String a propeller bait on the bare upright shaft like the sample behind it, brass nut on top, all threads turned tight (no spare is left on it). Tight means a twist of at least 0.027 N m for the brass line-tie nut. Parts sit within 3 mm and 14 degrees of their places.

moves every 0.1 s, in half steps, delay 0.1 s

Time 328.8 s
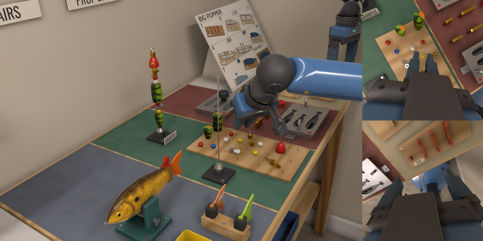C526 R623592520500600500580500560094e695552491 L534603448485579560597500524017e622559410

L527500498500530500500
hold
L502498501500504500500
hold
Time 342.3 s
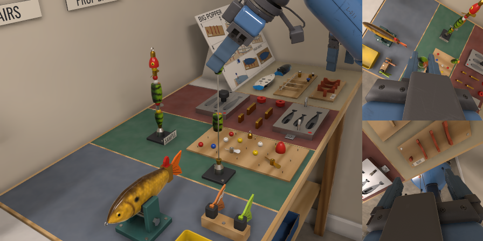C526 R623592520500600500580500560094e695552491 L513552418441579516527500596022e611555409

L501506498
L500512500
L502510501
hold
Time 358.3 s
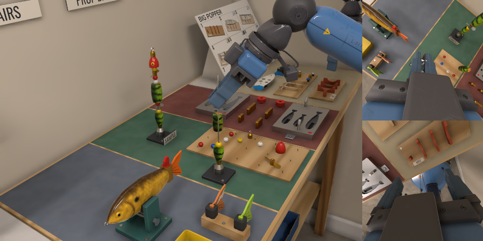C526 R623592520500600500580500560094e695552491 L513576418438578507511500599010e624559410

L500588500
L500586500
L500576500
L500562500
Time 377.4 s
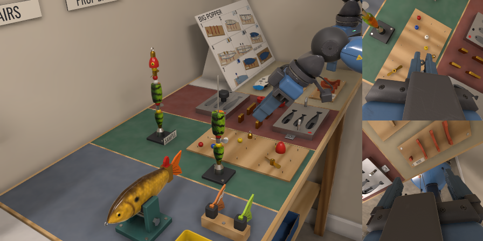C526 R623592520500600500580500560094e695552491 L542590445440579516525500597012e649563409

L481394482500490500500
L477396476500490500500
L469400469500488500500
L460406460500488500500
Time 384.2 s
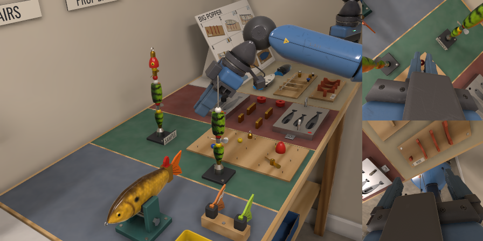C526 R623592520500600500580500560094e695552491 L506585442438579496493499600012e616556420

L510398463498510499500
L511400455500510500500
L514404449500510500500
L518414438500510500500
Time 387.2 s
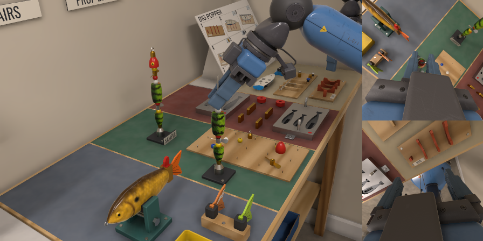C526 R623592520500600500580500560094e695552491 L513573418439579504506500600022e622559411

L566496507500518500503
L567526511500528500500
L561552515500534500500
L554566517500536500500
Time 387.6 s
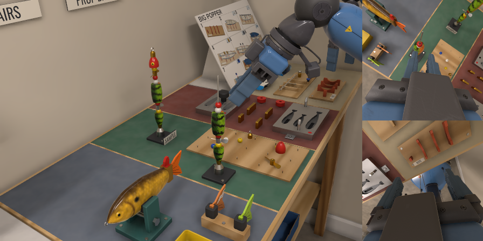C526 R623592520500600500580500560094e695552491 L527574420440579514523500597023e637562409

L549572517500536500500
L547576518500536500500
L547582516500536500500
L547588516500536500500
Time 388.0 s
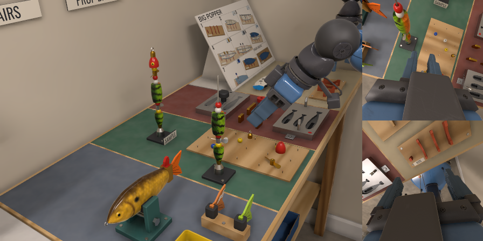C526 R623592520500600500580500560094e695552491 L538590423446579530549500587025e649563409

L542592514500530500500
L532590511500522500500
L519574505500514500500
L507554503
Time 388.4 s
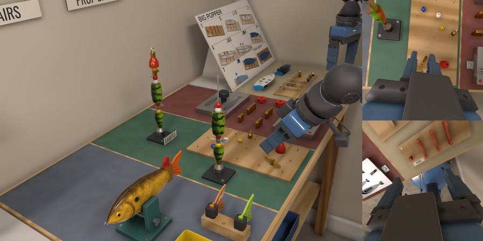C526 R623592520500600500580500560094e695552491 L546610426453578540565500576025e653563410

L502528501
hold
hold
hold
hold
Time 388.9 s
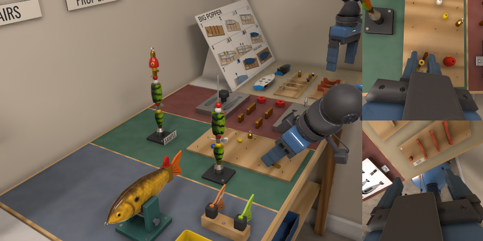C526 R623592520500600500580500560094e695552491 L546615426453578541566500575025e653563410

L500502500
L500502500500502500475
L500502500
hold
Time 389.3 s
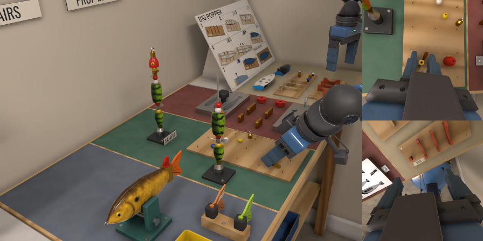C526 R623592520500600500580500560094e695552491 L546616426454578541567500574025e653563410

hold
hold
hold
hold
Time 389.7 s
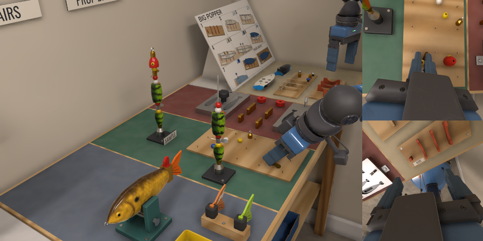C526 R623592520500600500580500560094e695552491 L546616426454579541567500574010e653563410

hold
L494462498500498500500
L488422497500496500500
L483402495500494500500
L476396495500494500500
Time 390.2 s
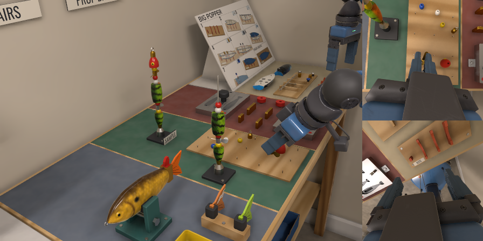C526 R623592520500600500580500560094e695552491 L544602426453579540565500576010e651563409

L470392495501492498500
L467394491501492498500
L462396492500492500500
L459398490500492500500
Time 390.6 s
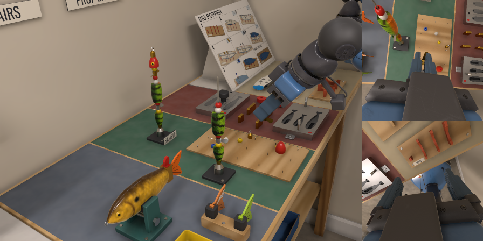C526 R623592520500600500580500560094e695552491 L538581424451579537560500580010e643563409

L452402490500490500500
L445406487500490500500
L435416485500490500500
L427432482500492500500
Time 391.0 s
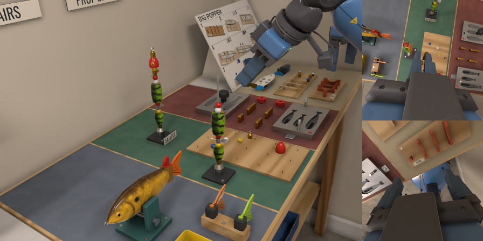C526 R623592520500600500580500560094e695552491 L527560422448579534555500584010e626560407

L433464484500494500500
L445490487
L468500494499498502500
L492500499499498502500
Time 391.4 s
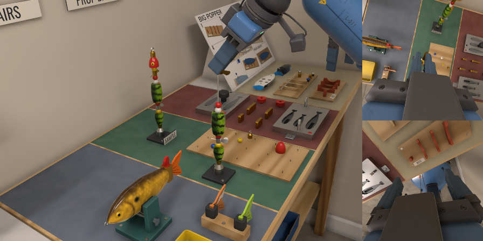C526 R622592520500600500580500560094e695552491 L513554419447579531551500586010e609554406

hold
hold
hold
hold
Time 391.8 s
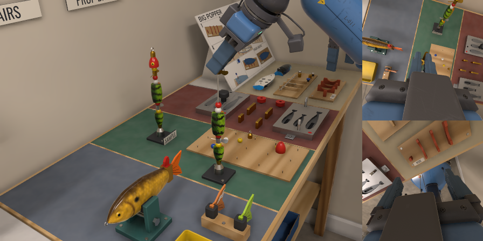C526 R623592520500600500580500560094e695552491 L513554419447579531551500586010e609554406

L498506499
L499512497
L501508498
hold
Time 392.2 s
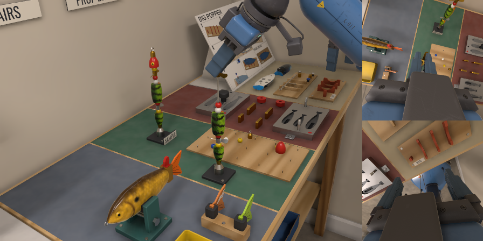C526 R623592520500600500580500560094e695552491 L513555419447579531551500586010e610554406

hold
L500510500
L500520500
L500528500
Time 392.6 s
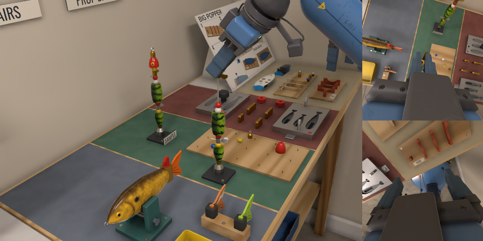C526 R623592520500600500580500560094e695552491 L513556419446578531551501586010e611555406

L500534500
L498530499
hold
hold
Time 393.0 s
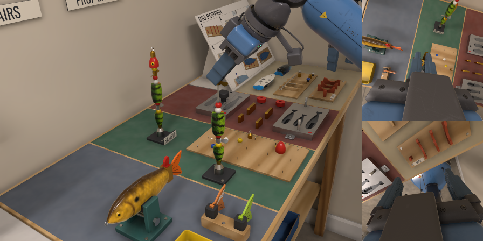C526 R623592520500600500580500560094e695552491 L513560419446578531551501586010e613555406

L500510500
L500514500
L500536500
L500558500
L500562500
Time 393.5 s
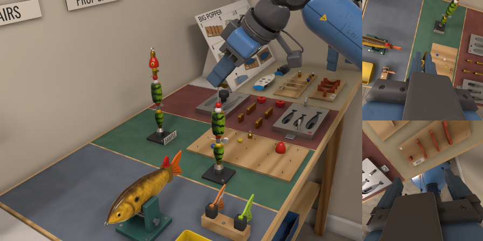C526 R623592520500600500580500560094e695552491 L513563419446578531551501586010e615556406

L500554500
L500536500
L500518500
L500506500
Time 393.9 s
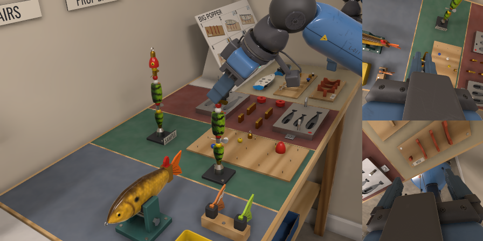C526 R623592520500600500580500560094e695552491 L513570419446578531551501586010e617557406

L500500500499500497514
L500498500501500498500
hold
hold
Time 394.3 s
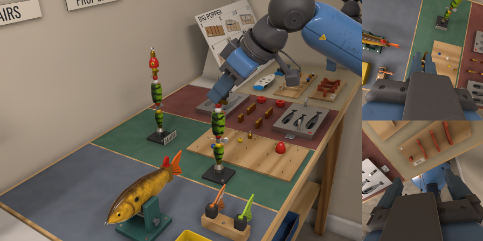C526 R622592520500600500580500560094e695552491 L513570419447579531551500586010e617557406

hold
hold
hold
hold
hold
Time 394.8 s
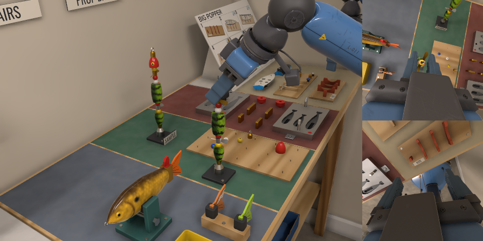C526 R623592520500600500580500560094e695552491 L513570419447579531551500586024e617557406

hold
hold
hold
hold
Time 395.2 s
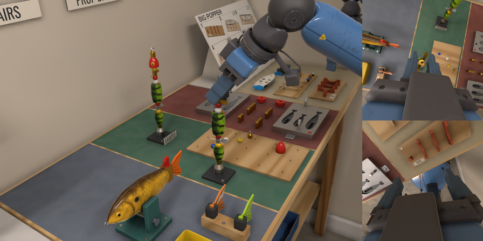C526 R623592520500600500580500560094e695552491 L513570419447579531551500586024e617557406

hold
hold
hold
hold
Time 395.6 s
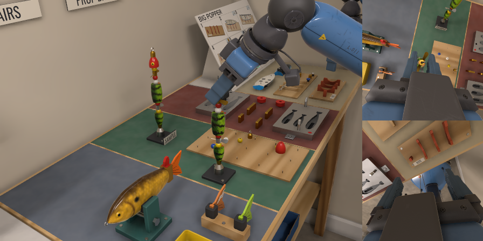C526 R623592520500600500580500560094e695552491 L513570419447579531551500586024e617557406

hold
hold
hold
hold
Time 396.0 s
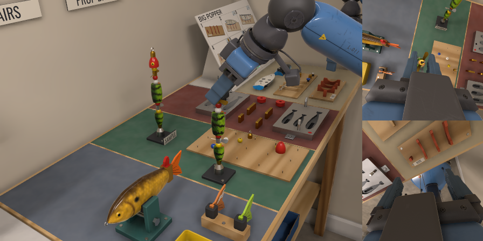C526 R623592520500600500580500560094e695552491 L513570419447579531551500586024e617557406

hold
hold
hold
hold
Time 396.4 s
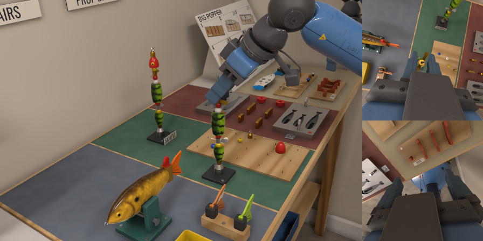C526 R623592520500600500580500560094e695552491 L513570419447579531551500586024e617557406

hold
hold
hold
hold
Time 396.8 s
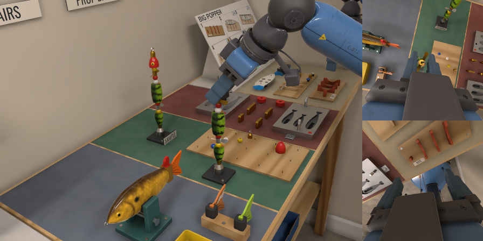C526 R623592520500600500580500560094e695552491 L513570419447579531551500586024e617557406

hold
L526486489
L551476479500500500497
L555486492
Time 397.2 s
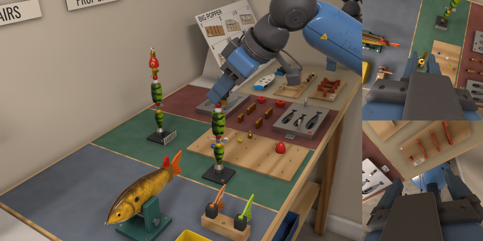C526 R622592520500600500580500560094e695552491 L517568417447579531551500586024e620558406

L548506515
L538532545500502500500
L530554566
L522566575500502500500
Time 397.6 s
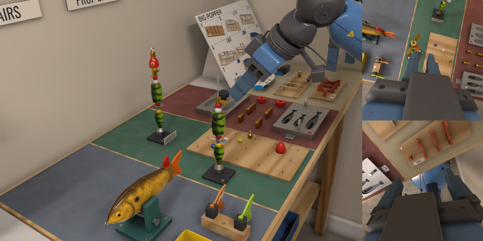C526 R623592520500600500580500560094e695552490 L527571423447578532551500586021e631561409

L516570575
L513572572500502500500
L508574568
L505578564500502500500
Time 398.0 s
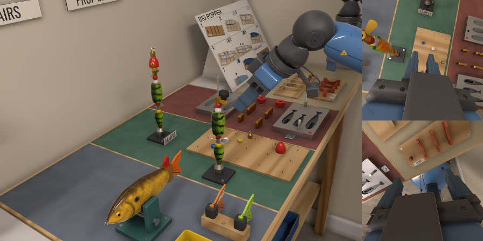C526 R623592520500600500580500560094e695552491 L530587439447579532552500585021e638562411

L504582560
L502586548
L501586537
L500570522
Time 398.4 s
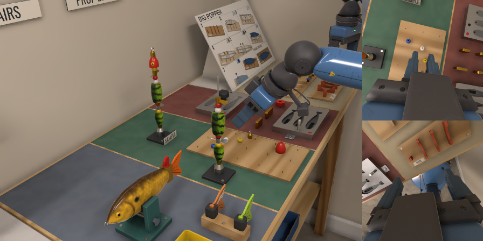C526 R623592520500600500580500560094e695552491 L531606451448579532553500585021e639562412

L501550509
L501526503
L500506500
hold
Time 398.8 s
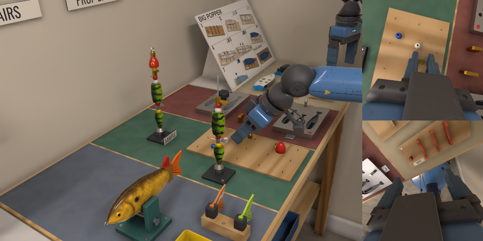C526 R623592520500600500580500560094e695552491 L531615453448579532553500585021e638562412

hold
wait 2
L500502500500500500487
hold
hold
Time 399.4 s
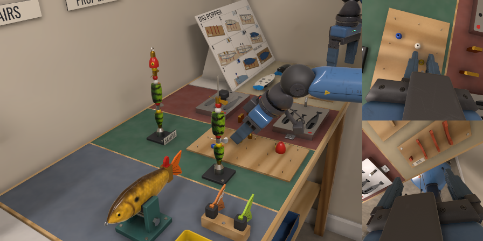C526 R623592520500600500580500560094e695552491 L531616453448579532553500585021e638562412

L500500500
hold
hold
hold
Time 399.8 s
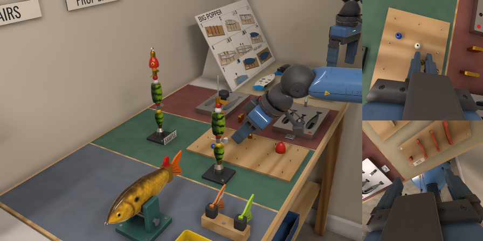C526 R623592520500600500580500560094e695552491 L531616453448579532553500585012e638562412

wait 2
L501464498
L499424497
L500402496
L498396493
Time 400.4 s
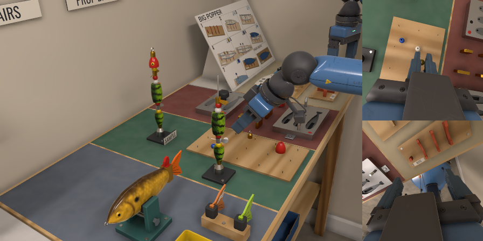C526 R623592520500600500580500560094e695552491 L531602453447579532553500585012e638562412

L495394490
L491392486
L488394480
L486396475500498500500
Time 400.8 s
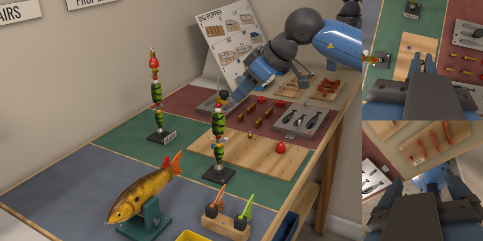C526 R623592520500600500580500560094e695552491 L529579449447579532553500585012e632561413

L483400467
L478406457
L469418443500498500500
L463432430
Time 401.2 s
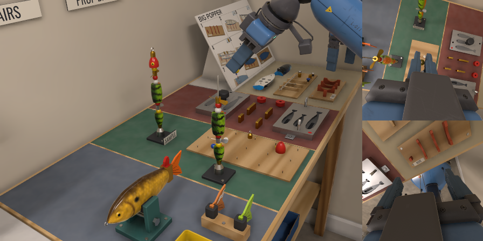C526 R623592520500600500580500560094e695552491 L524558440447579532552500586012e620558413

L457456418
L455482413
L463502425500498500500
L474510445
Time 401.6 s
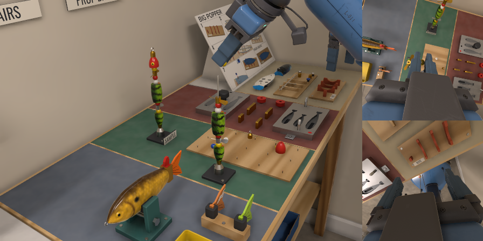C526 R622592520500600500580500560094e695552491 L515553423447579532551500586012e610554407

L486506471
hold
hold
hold
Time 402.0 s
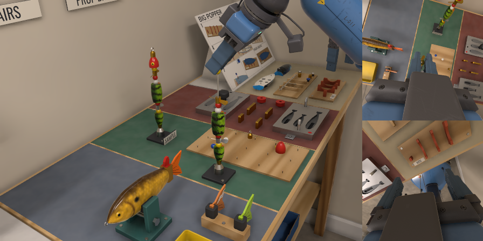C526 R623592520500600500580500560094e695552490 L513554419447579531551500586012e609554406

L502508501
L502514501
hold
L500502500
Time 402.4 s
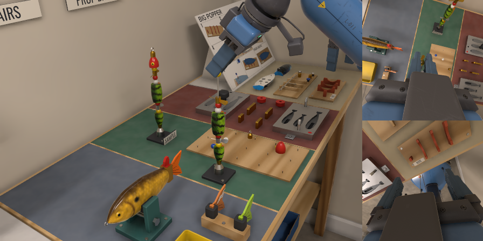C526 R623592520500600500580500560094e695552491 L513556419447579531551500586012e610554406

hold
hold
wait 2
L500524500
L500550500
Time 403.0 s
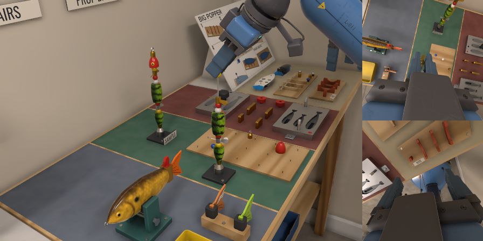C526 R623592520500600500580500560094e695552491 L513558419447579531551500586012e611555406

L500552500
L500540500500500500510
L501522498
hold
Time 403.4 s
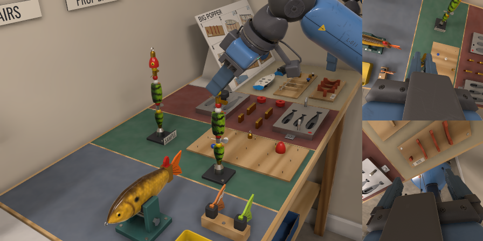C526 R623592520500600500580500560094e695552491 L513566419447579531551500586012e615556406

hold
hold
hold
hold
hold
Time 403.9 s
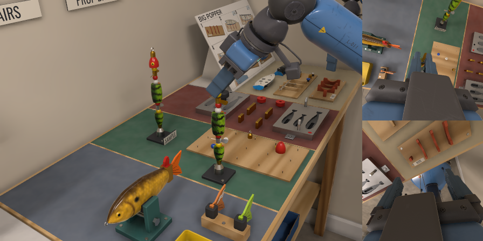C526 R623592520500600500580500560094e695552491 L513566419447579531551500586022e615556406

hold
hold
hold
hold
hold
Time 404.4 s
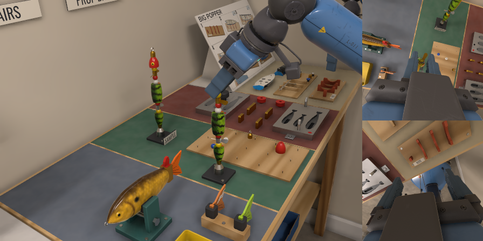C526 R623592520500600500580500560094e695552491 L513566419447579531551500586022e615556406

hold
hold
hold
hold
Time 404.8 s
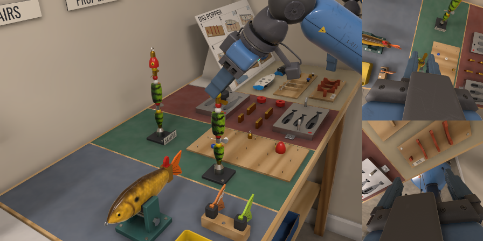C526 R623592520500600500580500560094e695552491 L513566419447579531551500586022e615556406

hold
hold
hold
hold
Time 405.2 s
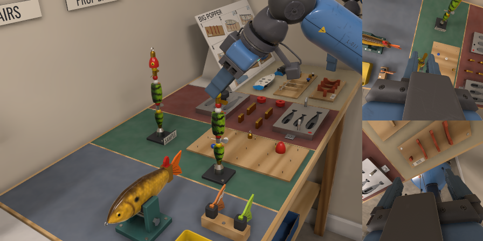C526 R623592520500600500580500560094e695552491 L513566419447579531551500586022e615556406

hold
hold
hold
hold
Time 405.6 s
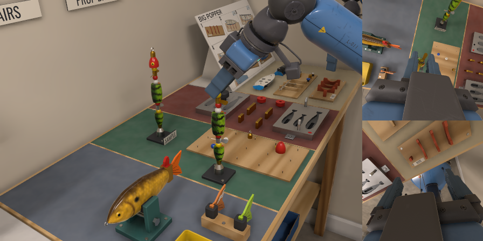C526 R623592520500600500580500560094e695552491 L513566419447579531551500586022e615556406

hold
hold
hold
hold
